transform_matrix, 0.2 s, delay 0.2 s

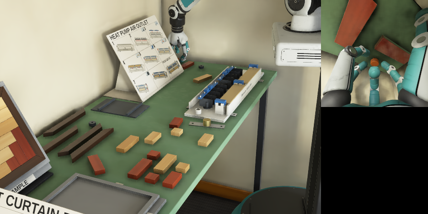R 608 -491 24, 4 -17 -98, 77 -62 14, 36, tips 0 -31 145, 112 -36 129, 16 21 147, 12 -17 93, -26 -8 146. Base. Camera 259 1653 688, 19 -90 -40, -98 -19 -3
matrix: 0.635 0.772 0.040 0.608 0.766 -0.621 -0.170 -0.491 -0.106 0.138 -0.985 0.024; gripper: 0.036; thumb: 0.000 -0.031 0.145; index: 0.112 -0.036 0.129; middle: 0.016 0.021 0.147; ring: 0.012 -0.017 0.093; little: -0.026 -0.008 0.146
base: 0.000 0.000 0.000

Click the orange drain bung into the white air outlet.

matrix: 0.635 0.772 0.041 0.610 0.765 -0.620 -0.171 -0.492 -0.106 0.140 -0.984 0.018; gripper: 0.034; thumb: 0.000 -0.029 0.142; index: 0.111 -0.036 0.129; middle: 0.015 0.021 0.147; ring: 0.013 -0.016 0.093; little: -0.025 -0.008 0.146
